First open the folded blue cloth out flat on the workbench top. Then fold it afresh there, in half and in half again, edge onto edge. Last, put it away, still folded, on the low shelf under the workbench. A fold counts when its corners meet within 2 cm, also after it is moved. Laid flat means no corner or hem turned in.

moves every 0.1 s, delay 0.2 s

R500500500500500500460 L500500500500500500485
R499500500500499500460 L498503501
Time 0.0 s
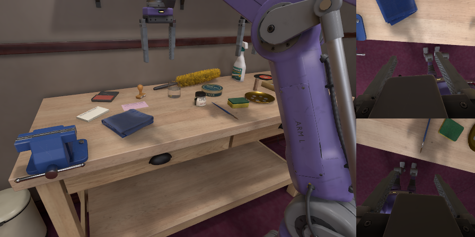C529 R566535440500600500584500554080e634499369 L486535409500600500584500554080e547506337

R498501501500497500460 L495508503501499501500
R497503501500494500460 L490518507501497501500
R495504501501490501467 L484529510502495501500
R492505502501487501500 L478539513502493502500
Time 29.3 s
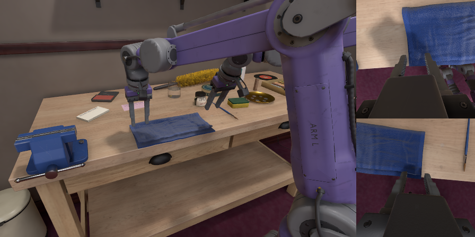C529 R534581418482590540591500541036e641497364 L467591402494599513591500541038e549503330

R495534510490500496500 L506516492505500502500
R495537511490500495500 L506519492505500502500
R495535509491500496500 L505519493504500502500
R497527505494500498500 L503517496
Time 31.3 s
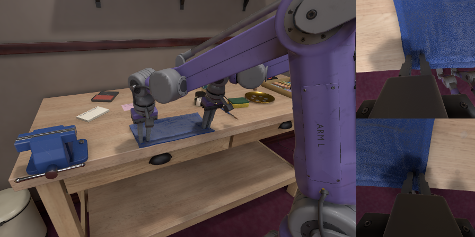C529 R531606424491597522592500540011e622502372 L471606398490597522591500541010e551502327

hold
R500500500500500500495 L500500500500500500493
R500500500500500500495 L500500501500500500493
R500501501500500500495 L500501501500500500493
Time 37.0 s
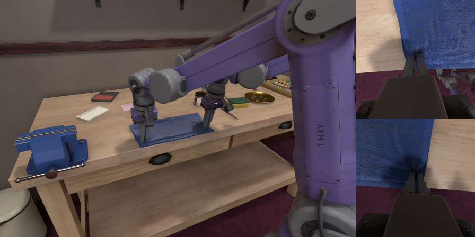C529 R531606424490597522592500540004e622502372 L471606398490597522591500541004e551502328

R499485503 L499486503
R499478504 L498478504
R499477504 L498477504
R499482503 L499482503
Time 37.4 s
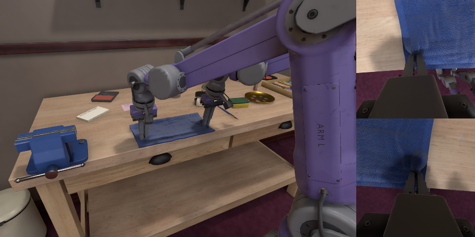C529 R531603425490597522592500540004e623502372 L470603399490597522591500541004e551502327

R499490502 L499489502
R499496501
hold
hold
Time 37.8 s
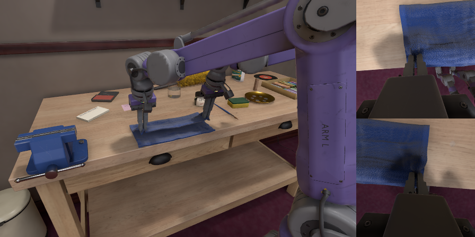C529 R530595427490597522592500540004e625501371 L470595400490597522591500541004e553501326

R503502494 L502502495
R505504489 L504504491
R506507487 L505507489
R506511487 L504511490
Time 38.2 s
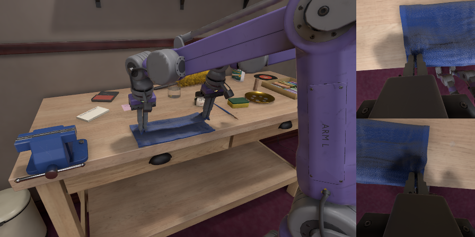C529 R531595426490597522592500540004e626501371 L470595400490597522591500541004e553501325

R504515491 L503515493
R501517496 L501517496
R500516499 L500516499
R501513499500500500528 L500513499500500500528
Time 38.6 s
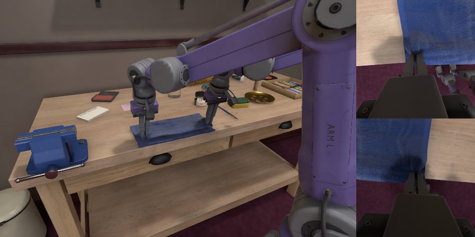C529 R533600421490597522592500540004e627500370 L472599396490597522591500541004e554500324

hold
hold
R500499500 L500499500
R499498500 L500498501
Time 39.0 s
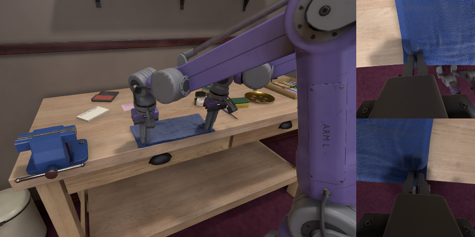C529 R533605420490597522591500540016e625501370 L472605395490597522591500541013e553501325

R499497500 L500497500
R500496500 L500496500
R500492500 L500492500
R500487501 L500487501500500500505
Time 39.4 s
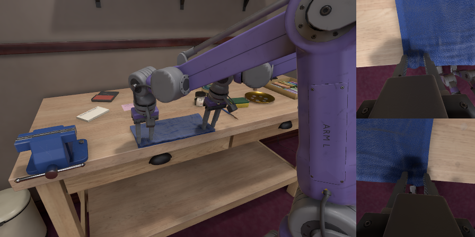C529 R533604420490597522592500540032e625501370 L472604395490597522591500541032e553501325

R500478502501500500500 L498481503499500500500
R500469502502500501500 L496477507498500499500
R499464500504500502500 L493479512495500498500
R500464500506500503500 L491485515494500497500
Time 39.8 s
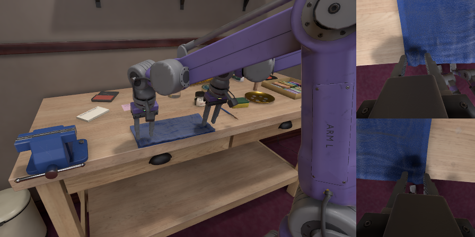C529 R533598421490597523592500540032e628500369 L471598396490597522591500541037e555500324

R500472500506500502500 L492491512495500498500
R500482500504500502500 L494495508497500498500
R500492500502500501500 L497497504498500499500
R500498500
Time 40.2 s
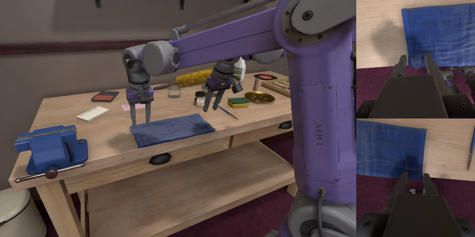C529 R533583421487595530592500540032e635498366 L468591401493599514591500541037e550502328

hold
hold
R502498501 L499506503
R505495503501500500500 L497513508
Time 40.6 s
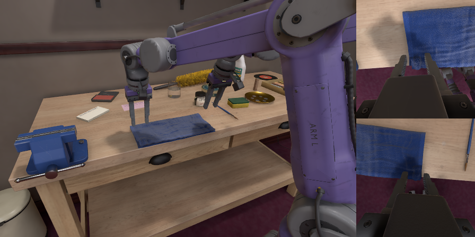C529 R533581421486594531592500540032e636498366 L467590402494599512591500541037e549503330

R509491506501501500500 L495520514
R513487509501501501500 L495525516
R517483512502502501500 L496525513
R521479515503502501500 L497521509
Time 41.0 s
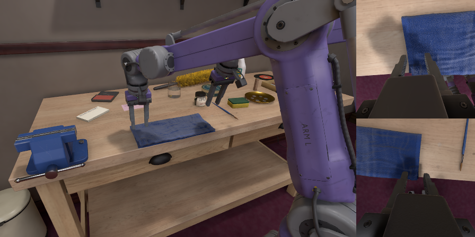C529 R536578423486594532592500540032e638498365 L466597407494599513591500541037e546505333

R525475517504502501500 L499516504
R528473519504503501500 L500512501500500500493
R532471521504503500500 L501506500
R534470522504503501500 L502502501500500500490
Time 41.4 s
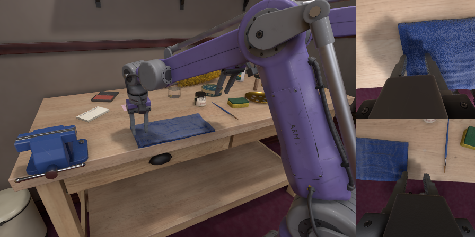C529 R546568429486592537593500537032e646497361 L465606410494599513591500541037e541508337

R535469524504504501500 L503501502500500500490
R537468526505504501500 L504501502500500500490
R539467527505504501500 L504501502500500500490
R540467527506504501500 L504501502500500500491
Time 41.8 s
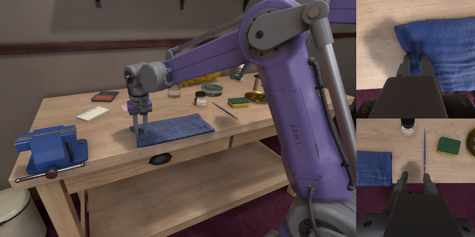C529 R561554439487589543595499532032e654497354 L466606410494599513591500541018e541508337

R541468528506504501500 L504501502500500500494
R541469529506504501500 L504501501500500500495
R541471529506504501500 L503501501
R542472529505504501500 L502501501
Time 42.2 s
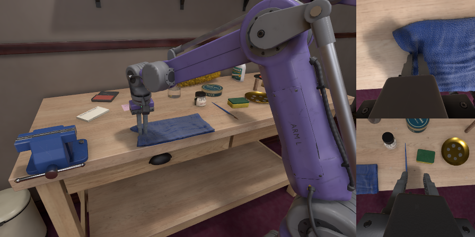C529 R579540451487585550596499526032e657498346 L468606411494599513591500541008e542508337

R542473529505504501500 L502501501
R541474528506504501500 L502500501
R539477527506504501500 L503496502499500501500
R538479527505504500500 L506491503498500504500
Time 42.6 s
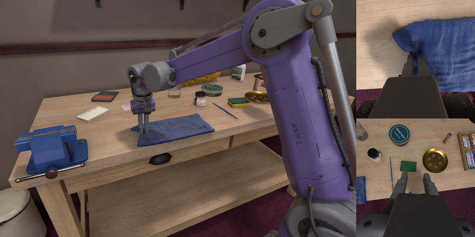C529 R598528464489581557598499521032e652498340 L468606411494599513591500541008e542508337

R537481526505504500500 L510482505497500507500
R536482524505504501500 L514475506496500509500
R533484522504504501500 L518472507495500511500
R530486520504503501500 L521471509495500512500
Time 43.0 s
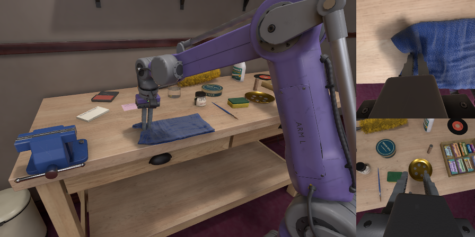C529 R614518475491577564599499515032e645498340 L472601413487599509591508541008e546506336

R527489518504503500500 L525471511495500513500
R524491516504503500500 L528472512494500514500
R520492514 L531476513493500515500
R516494511502501501500 L533482514492500516500
